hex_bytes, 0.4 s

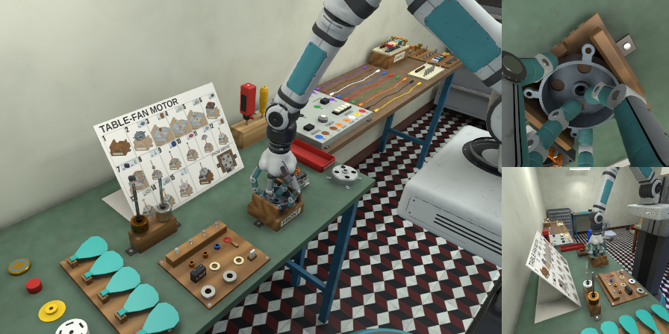R 99 693 878, 0 100 -1, -73 0 68, 78, tips 0 -57 148, 12 -4 147, 24 34 148, -25 35 148, -12 -4 147. Base. Camera 761, 2 57 82, 100 -4 0

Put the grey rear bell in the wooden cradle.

8008008008008008006028006B07FE8008008008728B381979B8A4816800800800800800800
